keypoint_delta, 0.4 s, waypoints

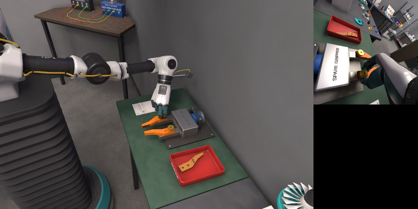R 41 672 730, -1 100 -1, -23 -1 -97, 21, tips 15 28 124, 24 63 126, 6 64 126, -11 43 56, -22 42 51. Base. Camera 751, 1 65 76, 100 -1 0

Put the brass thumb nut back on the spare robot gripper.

R499501501482500515522500486t500494500i500509500m500508500r501498503l501498503 B500500500
